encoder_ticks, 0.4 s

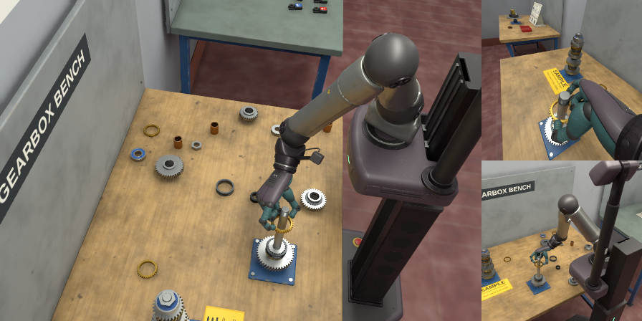R joints -60 41 -40 133 -67 -61 76, 309 279 206, -37 36 -85, 71 71 -1, 32, tips 15 15 110, 16 79 110, 6 45 63, -10 43 56, -22 42 51. Torso joints 805. Base. Camera 389 967 1236, 4 -65 -76, -99 -14 6
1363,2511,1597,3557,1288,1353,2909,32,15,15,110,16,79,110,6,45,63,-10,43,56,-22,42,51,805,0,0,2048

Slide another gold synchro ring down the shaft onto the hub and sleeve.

1417,2729,1688,3500,1452,1264,2780,17,16,20,108,17,74,109,6,45,63,-10,43,56,-21,42,52,805,0,0,2048
